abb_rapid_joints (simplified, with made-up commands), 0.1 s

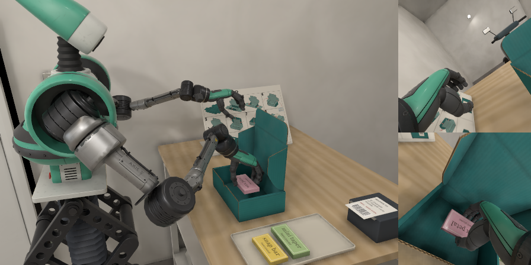R joints 42 23 -54 99 15 -81 54, 520 -46 67, 0 0 -100, 100 1 0, 50, tips 15 14 124, 21 78 125, 4 79 126, -12 79 121, -27 75 109. L joints 33 49 -32 115 14 -51 47, 596 204 240, 56 -7 -83, -82 7 -56, 40, tips 15 -19 124, 21 -74 125, 4 -74 126, -12 -75 121, -27 -76 109. Torso joints 317. Base. Camera 117 -973 624, 24 91 -35, 96 -28 -5
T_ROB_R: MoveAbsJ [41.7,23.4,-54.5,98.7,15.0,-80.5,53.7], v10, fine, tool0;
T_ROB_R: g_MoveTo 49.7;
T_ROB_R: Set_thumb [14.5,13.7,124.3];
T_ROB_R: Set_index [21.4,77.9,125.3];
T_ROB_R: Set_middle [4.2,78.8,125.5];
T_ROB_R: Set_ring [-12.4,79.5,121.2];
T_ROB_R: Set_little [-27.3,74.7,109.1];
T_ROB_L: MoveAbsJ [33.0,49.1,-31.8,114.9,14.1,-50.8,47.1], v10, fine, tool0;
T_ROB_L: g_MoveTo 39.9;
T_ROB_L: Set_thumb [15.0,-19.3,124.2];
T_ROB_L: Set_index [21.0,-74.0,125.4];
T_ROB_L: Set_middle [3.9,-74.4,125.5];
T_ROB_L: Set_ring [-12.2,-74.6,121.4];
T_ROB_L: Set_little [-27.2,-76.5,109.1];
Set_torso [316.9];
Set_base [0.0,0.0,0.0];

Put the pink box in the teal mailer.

T_ROB_R: MoveAbsJ [39.5,22.3,-55.9,94.4,12.2,-75.4,54.6], v300, fine, tool0;
T_ROB_R: g_MoveTo 35.0;
T_ROB_R: Set_thumb [16.5,46.6,116.3];
T_ROB_R: Set_index [20.2,59.2,122.3];
T_ROB_R: Set_middle [4.3,68.1,123.7];
T_ROB_R: Set_ring [-12.2,75.4,120.5];
T_ROB_R: Set_little [-27.3,74.6,109.1];
T_ROB_L: g_MoveTo 39.8;
T_ROB_L: Set_thumb [15.1,-19.7,124.2];
T_ROB_L: Set_index [21.0,-74.1,125.4];
T_ROB_L: Set_little [-27.3,-76.6,109.1];
Set_base [0.2,0.0,0.0];
